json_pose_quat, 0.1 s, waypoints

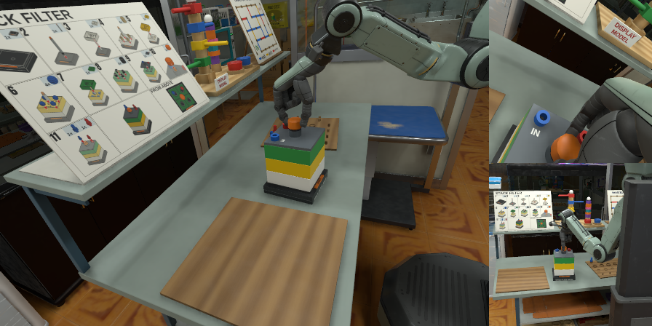R 580 285 217, -8 2 -100, 99 -15 -9, 18, tips 21 30 149, 21 80 150, 8 54 76, -13 52 68. Base. Camera 316 914 494, 50 -70 -50, -85 -52 -12
{"arm": {"position": [0.580, 0.285, 0.217], "rotation": [0.036, -0.757, -0.652, 0.024], "gripper": 0.018, "thumb": [0.021, 0.030, 0.149], "index": [0.021, 0.080, 0.150], "middle": [0.008, 0.054, 0.076], "ring": [-0.013, 0.052, 0.068]}, "base": [0.000, 0.000, 0.000]}

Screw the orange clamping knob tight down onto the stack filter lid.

{"arm": {"rotation": [0.038, -0.889, -0.456, 0.021], "gripper": 0.004, "thumb": [0.021, 0.041, 0.146], "index": [0.022, 0.068, 0.147], "middle": [0.008, 0.053, 0.077]}}
